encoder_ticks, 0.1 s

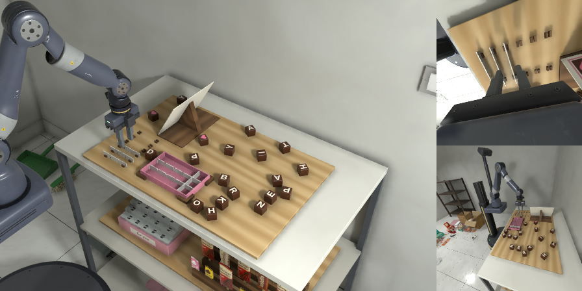R joints 18 36 98 0 46 -107, 453 -124 67, 0 0 -100, 100 -1 0, 30. Torso joints 520. Base. Camera -382 -1138 1085, 62 46 -63, 60 -80 0
2249,2460,3163,2051,2566,825,30,520,0,0,2048

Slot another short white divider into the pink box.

2247,2475,3163,2051,2551,827,30,520,0,0,2048
